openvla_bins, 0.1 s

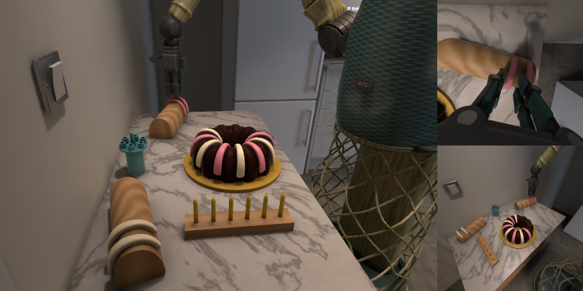R -178 -217 1137, -2 89 46, 16 -45 88, 26. Base. Camera 462, 2 -89 -46

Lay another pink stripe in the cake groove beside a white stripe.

128 133 130 128 127 127 59 128 128 128
